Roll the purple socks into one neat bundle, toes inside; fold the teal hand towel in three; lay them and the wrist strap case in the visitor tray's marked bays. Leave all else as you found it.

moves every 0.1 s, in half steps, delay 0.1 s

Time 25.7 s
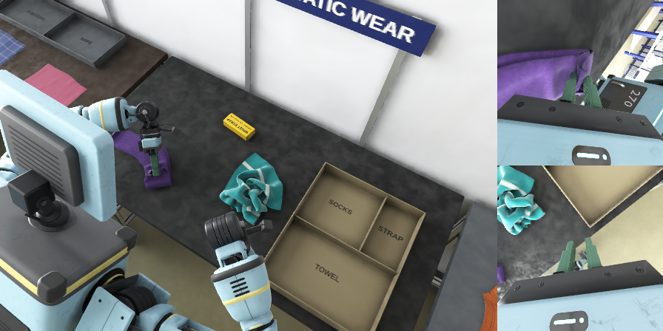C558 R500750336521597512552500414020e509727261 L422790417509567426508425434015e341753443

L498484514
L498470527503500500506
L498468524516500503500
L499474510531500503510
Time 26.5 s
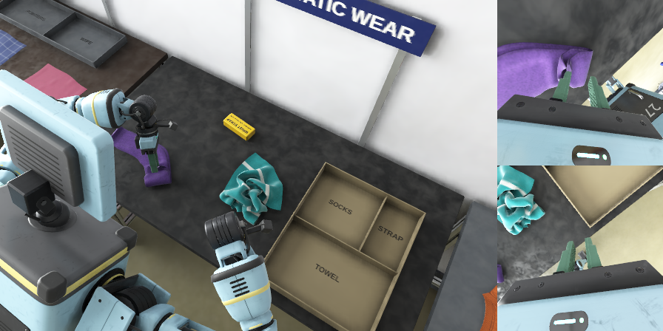C558 R500750336521597512552500414020e509726261 L422784419505590456511455411033e342741445

L505496473560500506500
L505494473560500506505
L503494474555500507500
L502492478543500505500
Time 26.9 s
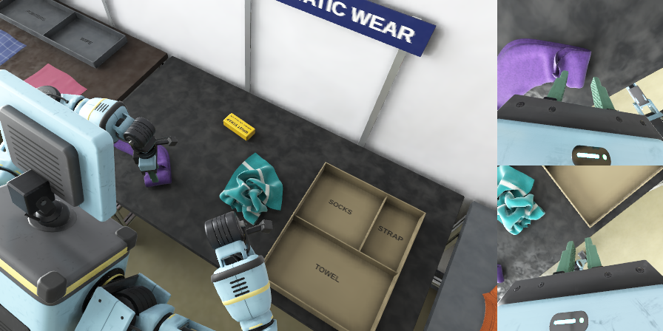C558 R500750336521597512551500414020e509726261 L423783414501600494512494401044e350728443

L502494488524500502500
hold
L500502500502500501500
hold
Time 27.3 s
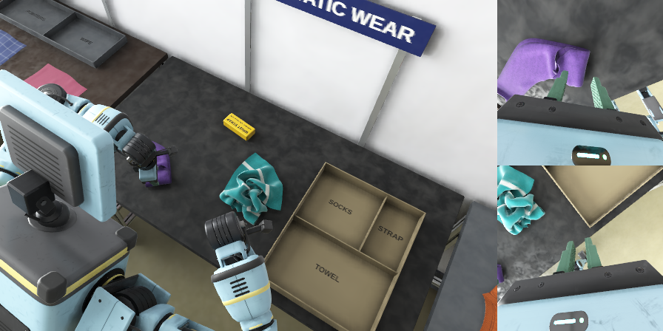C558 R500750336521597512552500414020e509726261 L423782411499599515512515402044e357722440

hold
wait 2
L498500499
hold
hold
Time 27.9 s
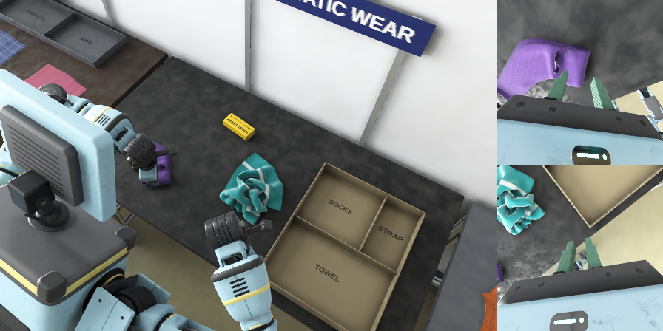C558 R500750336521597512552500414020e509726261 L423782411498599515512515402044e357722440

hold
L500512500
L502534504
L502548507500502500500
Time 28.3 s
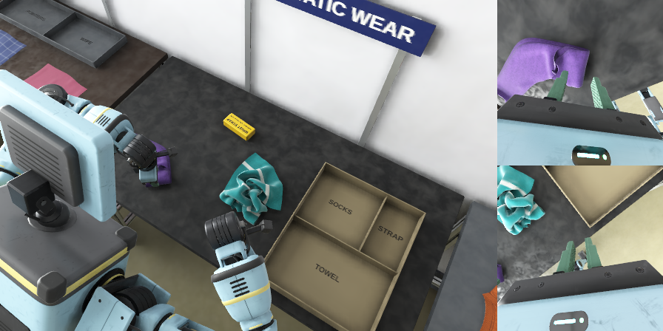C558 R500750336521597512552500414020e509726261 L423783411498599515512515402044e357723440

L502546507
L499538504
L500528503500502500500
L500520503
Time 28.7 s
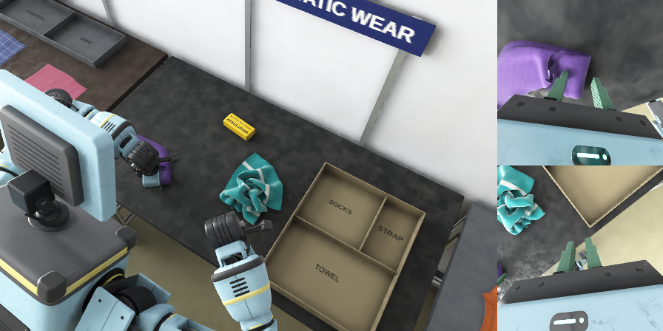C558 R500750336521597512552500414020e509726261 L423793412498599515511515402044e357728441

L502512501
L500506500
hold
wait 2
L500504503500500500489
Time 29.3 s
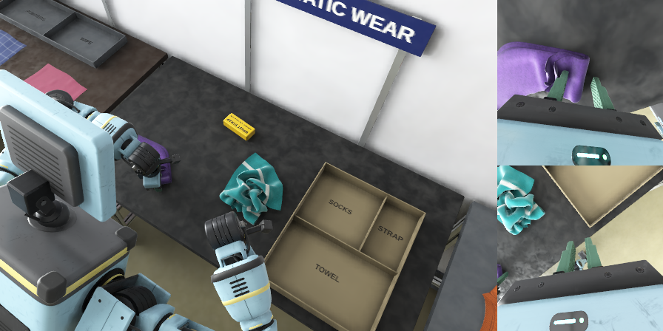C558 R500750336521597512552500414020e509726261 L423795412498599515510515402044e357730441

L499504507
L499504510500500500481
L498504509
L498504509500500500490
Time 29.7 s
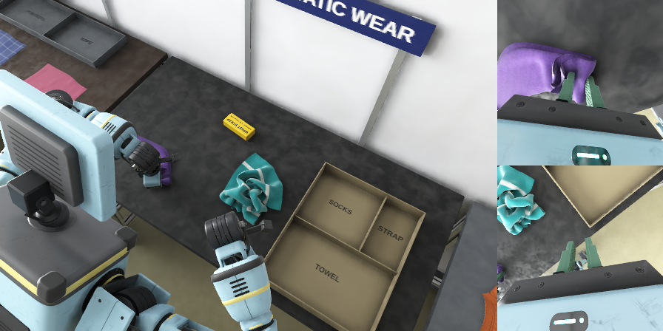C558 R500750336521597512552500414020e509726261 L423795413498599516510516402022e357730441

L499504510
L499506510500500500494
L498504512498500499494
L498504509
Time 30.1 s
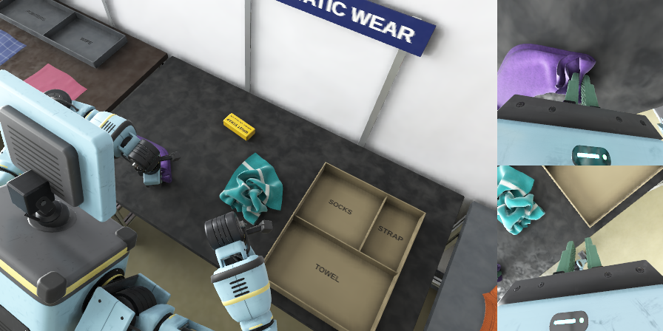C558 R500750336521597512552500414020e509726261 L423795415499599516510516402007e356729441

L498504506499498502500
hold
L500504503500500500500
hold
hold
